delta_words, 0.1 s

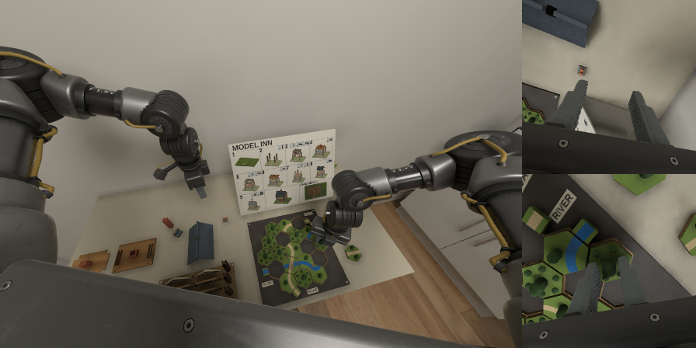R 221 636 219, 0 100 0, 93 0 -36, 23. L -207 497 350, 0 100 0, -36 0 93, 51. Base. Head 9 50. Camera 673, 0 77 64, 100 0 0

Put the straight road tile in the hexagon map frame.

R up 12 tipaway 0 L right 0 B500500500 E499500
